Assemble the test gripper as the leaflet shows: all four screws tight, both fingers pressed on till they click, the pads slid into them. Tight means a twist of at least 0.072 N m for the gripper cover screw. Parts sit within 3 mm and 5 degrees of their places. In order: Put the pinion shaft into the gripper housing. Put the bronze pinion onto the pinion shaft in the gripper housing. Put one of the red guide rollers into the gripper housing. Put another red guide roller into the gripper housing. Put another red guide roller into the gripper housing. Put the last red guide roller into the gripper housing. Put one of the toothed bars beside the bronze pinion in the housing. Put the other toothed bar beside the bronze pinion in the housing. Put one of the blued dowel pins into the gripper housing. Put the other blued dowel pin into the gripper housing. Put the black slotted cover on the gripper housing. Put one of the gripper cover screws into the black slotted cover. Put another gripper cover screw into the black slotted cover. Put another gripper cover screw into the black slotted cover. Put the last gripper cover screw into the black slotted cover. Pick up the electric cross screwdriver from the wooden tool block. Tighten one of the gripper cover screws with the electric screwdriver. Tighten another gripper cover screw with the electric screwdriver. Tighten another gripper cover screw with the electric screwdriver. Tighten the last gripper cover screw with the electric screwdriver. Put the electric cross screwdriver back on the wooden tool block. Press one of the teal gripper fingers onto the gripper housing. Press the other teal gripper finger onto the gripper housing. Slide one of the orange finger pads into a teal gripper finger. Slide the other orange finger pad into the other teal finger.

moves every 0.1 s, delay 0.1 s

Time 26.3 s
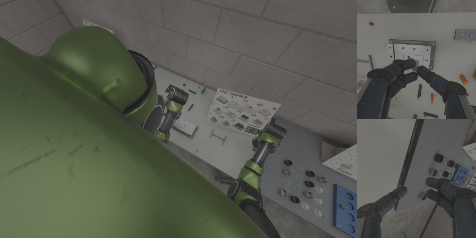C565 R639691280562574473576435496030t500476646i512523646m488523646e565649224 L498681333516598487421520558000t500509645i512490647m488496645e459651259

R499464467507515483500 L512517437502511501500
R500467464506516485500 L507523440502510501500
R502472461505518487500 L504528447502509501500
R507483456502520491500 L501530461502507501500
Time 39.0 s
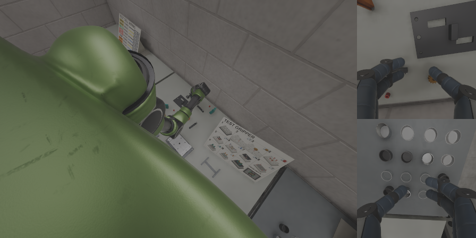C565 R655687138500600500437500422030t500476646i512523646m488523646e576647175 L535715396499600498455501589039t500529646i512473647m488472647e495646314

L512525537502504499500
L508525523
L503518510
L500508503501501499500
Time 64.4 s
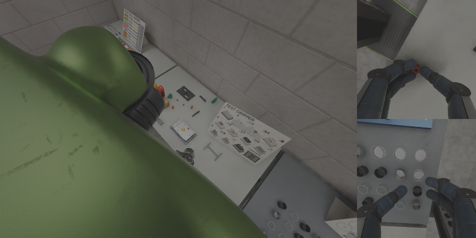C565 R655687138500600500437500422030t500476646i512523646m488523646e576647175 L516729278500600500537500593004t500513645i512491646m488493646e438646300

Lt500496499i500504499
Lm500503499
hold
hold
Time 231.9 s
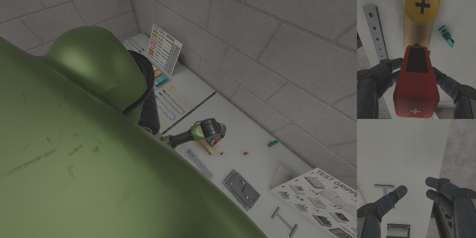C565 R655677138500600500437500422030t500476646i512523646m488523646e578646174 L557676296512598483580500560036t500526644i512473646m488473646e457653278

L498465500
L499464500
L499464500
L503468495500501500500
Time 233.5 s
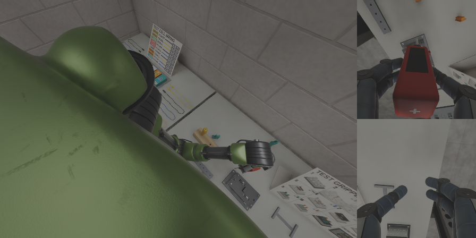C565 R655677138500600500437500422030t500476646i512523646m488523646e577646174 L588657255504598481597500523036t500526644i512473646m488473646e497651277

L520513472499509499500
L510510486
L503505495
hold
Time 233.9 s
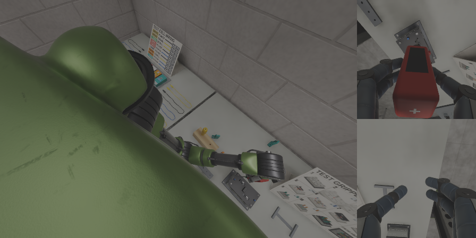C565 R655677138500600500437500422030t500476646i512523646m488523646e577646174 L595661245503598480599500513036t500526644i512473646m488473646e503649273

hold
L499498500
L499499500
L498501503
L496505506
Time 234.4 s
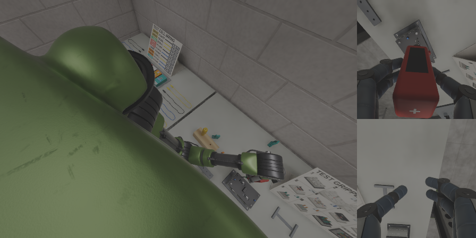C565 R655677138500600500437500422030t500476646i512523646m488523646e577646174 L595661245503598480599500513036t500526644i512473646m488473646e503649273

L496507508
L496507506499500501500
L497507504
L498505502
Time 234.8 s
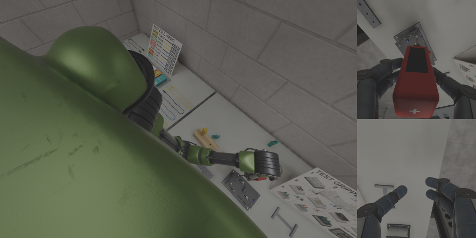C565 R655677138500600500437500422030t500476646i512523646m488523646e577646174 L595664247502598479599500513036t500526644i512473646m488473646e501650275

L498505501
L498505500
L498505500
L498505500501500500500
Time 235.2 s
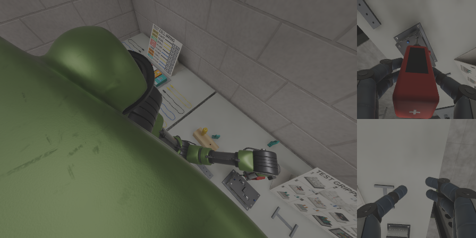C565 R655677138500600500437500422030t500476646i512523646m488523646e577646174 L595666248503598479599500513036t500526644i512473646m488473646e501650275

hold
hold
L498505501
L498505501
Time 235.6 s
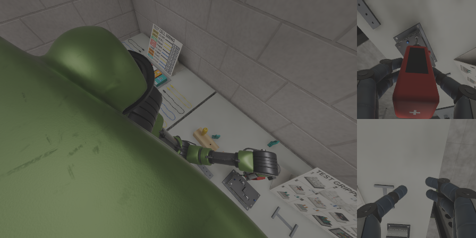C565 R655677138500600500437500422030t500476646i512523646m488523646e578646174 L595666248503598479599500513036t500526644i512473646m488473646e501650275

hold
hold
L498505501
L498506500
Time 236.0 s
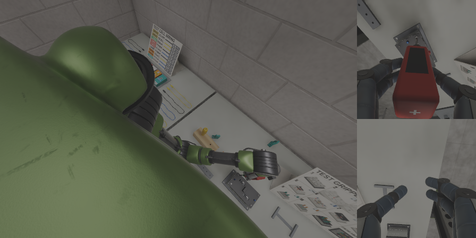C565 R655677138500600500437500422030t500476646i512523646m488523646e578646174 L595666248503598479599500513036t500526644i512473646m488473646e501650275

hold
hold
hold
hold
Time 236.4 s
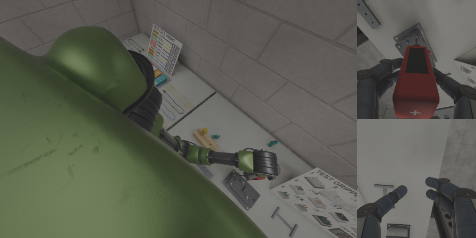C565 R655677138500600500437500422030t500476646i512523646m488523646e578646174 L595666248503598479599500513036t500526644i512473646m488473646e501650275

L498506501
hold
hold
Lt500478492m500522493
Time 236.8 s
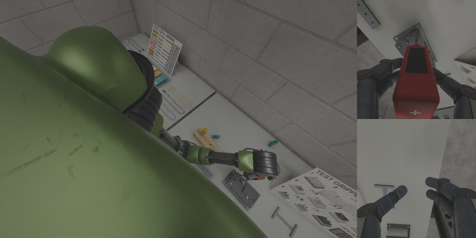C565 R655677138500600500437500422030t500476646i512523646m488523646e578646174 L595666248503598479599500513036t500526644i512473646m488473646e501650275

hold
hold
hold
hold
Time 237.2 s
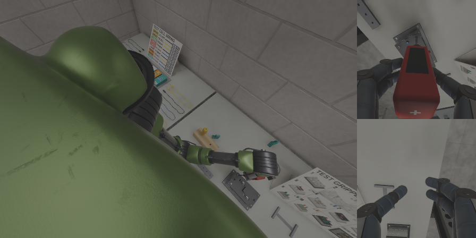C565 R655677138500600500437500422030t500476646i512523646m488523646e578646174 L595666248503598479599500513036t500526644i512473646m488473646e501650275

hold
hold
hold
hold
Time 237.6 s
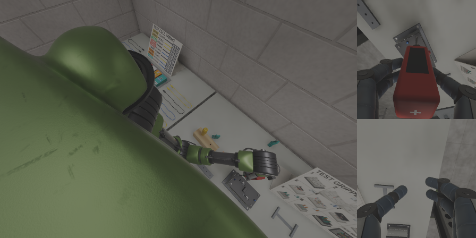C565 R655677138500600500437500422030t500476646i512523646m488523646e577646174 L595666248503598479599500513036t500526644i512473646m488473646e501650275

hold
hold
hold
hold
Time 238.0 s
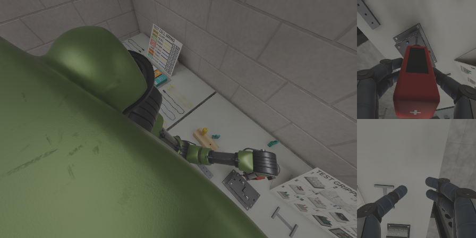C565 R655677138500600500437500422030t500476646i512523646m488523646e577646174 L595666248503598479599500513036t500526644i512473646m488473646e501650275

hold
hold
hold
hold
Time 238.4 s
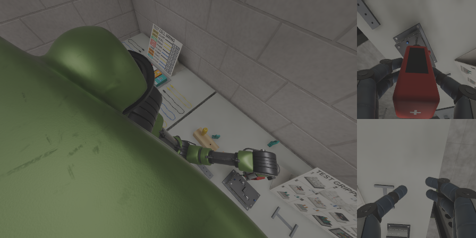C565 R655677138500600500437500422030t500476646i512523646m488523646e577646174 L595666248503598479599500513036t500526644i512473646m488474646e501650275

hold
hold
hold
Li500522493m500520493
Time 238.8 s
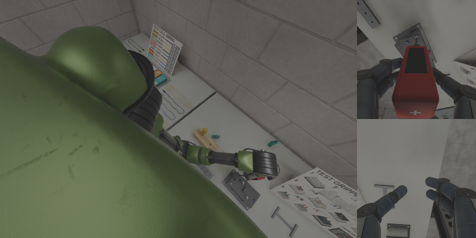C565 R655677138500600500437500422030t500476646i512523646m488523646e577646175 L595666248503598479599500515036t500526644i512472646m488474646e501650275

hold
hold
hold
hold
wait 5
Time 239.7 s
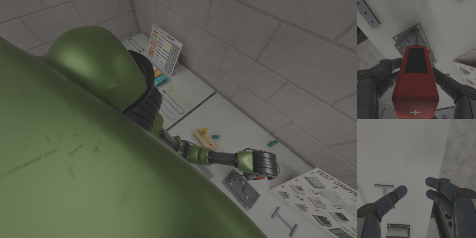C565 R655677138500600500437500422030t500476646i512523646m488523646e577646174 L595666248503598479599500515036t500526644i512472646m488474646e501650275

L497502500
L497500500500502500500
L498499500500497500500
L498499500500491500500
L498499500500489500500
L498499500500489500500
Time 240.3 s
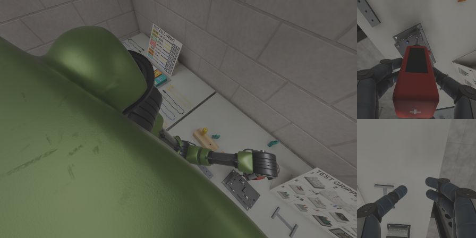C565 R655677138500600500437500422030t500476646i512523646m488523646e577646174 L595666248504598479598501522036t500526644i512473646m488474646e500650274

hold
L498498500
L498497500
L498494500
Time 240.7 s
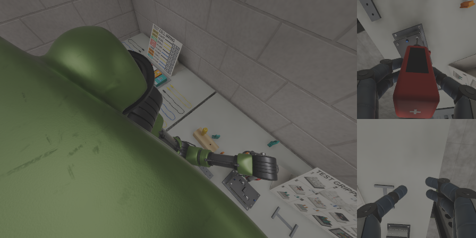C565 R655677138500600500437500422030t500476646i512523646m488523646e577646174 L595666248506598480596501530036t500526644i512473646m488474646e500650274

L498488500
L497482499
L491479493500503499500
L483480485500506499500
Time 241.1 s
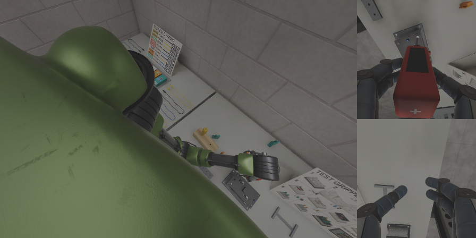C565 R655677138500600500437500422030t500476646i512523646m488523646e577646174 L594662247506598480596500529036t500526644i512473646m488474646e501650273

L472486475500510499500
L465494469500512500500
L468504472500510500500
L477511481499508500500
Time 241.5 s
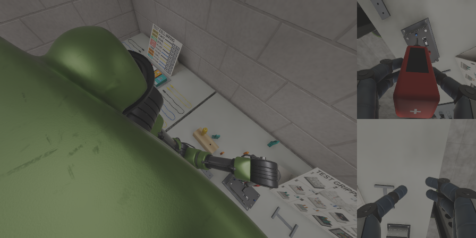C565 R655677138500600500437500422030t500476646i512523646m488523646e577646174 L585659239504598479598499518036t500526644i512473646m488474646e496651272

L488510490
hold
hold
hold
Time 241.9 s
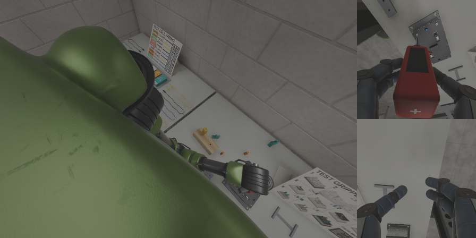C565 R655677138500600500437500422030t500476646i512523646m488523646e577646174 L581662235503598478599500513036t500526644i512473646m488474646e493652273

hold
L498503502501500500500
L498507504
L498509504
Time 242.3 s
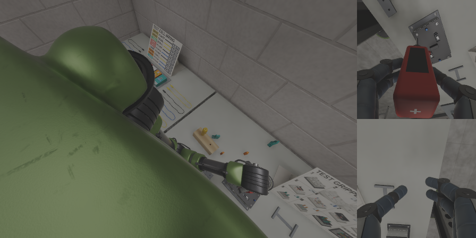C565 R655677138500600500437500422030t500476646i512523646m488523646e577646174 L581663235503598479599500513036t500526644i512473646m488474646e492652273

L498508503501500500500
L498507501
L499506500
L498506500
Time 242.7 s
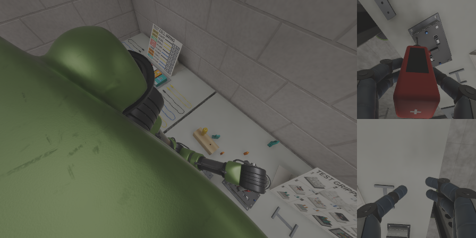C565 R655677138500600500437500422030t500476646i512523646m488523646e577646174 L581665236503598480599500513036t500526644i512473646m488474646e492652274

L498506500
hold
hold
L498506501
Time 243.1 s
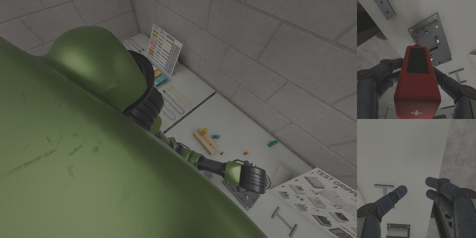C565 R655677138500600500437500422030t500476646i512523646m488523646e578646174 L581666236503598480599499513036t500527644i512474646m488474646e492653274

hold
L498507501
hold
hold
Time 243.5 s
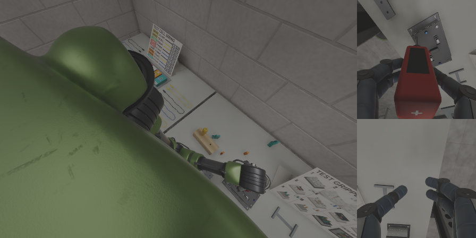C565 R655677138500600500437500422030t500476646i512523646m488523646e578646174 L581666236503598480599499513036t500527644i512474646m488474646e492653274

hold
hold
hold
hold
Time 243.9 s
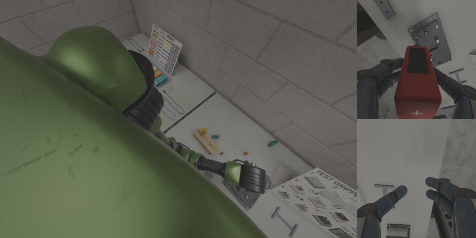C565 R655677138500600500437500422030t500476646i512523646m488523646e578646174 L581666236503598479599499513036t500527644i512474646m488474646e492653274

L498507500
hold
hold
hold
